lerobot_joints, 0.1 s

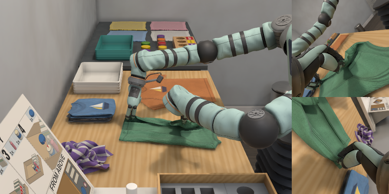R joints 77 28 -47 54 95 -82 -23, 661 -93 30, 13 -26 -96, 25 94 -23, 0, tips 10 40 101, 17 45 104, 2 47 105. L joints 72 47 -65 93 135 -57 -45, 481 9 62, -5 -30 -95, 16 94 -30, 0, tips 12 -38 102, 17 -48 105, 4 -48 103. Torso joints 192. Base. Camera 610 1195 662, 0 -92 -40, -100 0 0
{"right_j1.pos": 76.9, "right_j2.pos": 27.7, "right_j3.pos": -47.3, "right_j4.pos": 53.9, "right_j5.pos": 94.9, "right_j6.pos": -82.3, "right_j7.pos": -23.2, "right_grip.pos": 0, "right_thumb_x.pos": 10.3, "right_thumb_y.pos": 40.0, "right_thumb_z.pos": 100.8, "right_index_x.pos": 17.2, "right_index_y.pos": 45.4, "right_index_z.pos": 104.3, "right_middle_x.pos": 2.4, "right_middle_y.pos": 47.2, "right_middle_z.pos": 104.7, "left_j1.pos": 72.3, "left_j2.pos": 47.1, "left_j3.pos": -64.7, "left_j4.pos": 92.7, "left_j5.pos": 134.6, "left_j6.pos": -57.2, "left_j7.pos": -44.6, "left_grip.pos": 0, "left_thumb_x.pos": 11.7, "left_thumb_y.pos": -38.0, "left_thumb_z.pos": 101.6, "left_index_x.pos": 16.8, "left_index_y.pos": -48.0, "left_index_z.pos": 104.6, "left_middle_x.pos": 3.5, "left_middle_y.pos": -47.5, "left_middle_z.pos": 103.4, "t1.pos": 191.6, "forward.pos": 0.0, "left.pos": 0.0, "turn_left.pos": 0.0}

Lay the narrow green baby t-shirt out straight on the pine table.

{"right_j1.pos": 77.2, "right_j2.pos": 27.4, "right_j3.pos": -48.3, "right_j4.pos": 54.5, "right_j5.pos": 93.1, "right_j6.pos": -81.9, "right_j7.pos": -22.3, "right_grip.pos": 0, "right_thumb_x.pos": 17.3, "right_thumb_y.pos": 63.8, "right_thumb_z.pos": 85.9, "right_index_x.pos": 16.7, "right_index_y.pos": 25.4, "right_index_z.pos": 93.2, "right_middle_x.pos": 4.0, "right_middle_y.pos": 35.3, "right_middle_z.pos": 98.7, "left_j1.pos": 68.4, "left_j2.pos": 47.6, "left_j3.pos": -62.5, "left_j4.pos": 91.2, "left_j5.pos": 137.9, "left_j6.pos": -58.3, "left_j7.pos": -50.1, "left_grip.pos": 0, "left_thumb_x.pos": 16.7, "left_thumb_y.pos": -63.2, "left_thumb_z.pos": 86.3, "left_index_x.pos": 16.8, "left_index_y.pos": -27.3, "left_index_z.pos": 94.1, "left_middle_x.pos": 4.0, "left_middle_y.pos": -39.5, "left_middle_z.pos": 99.8, "t1.pos": 191.1, "forward.pos": 0.1, "left.pos": 0.0, "turn_left.pos": 0.0}
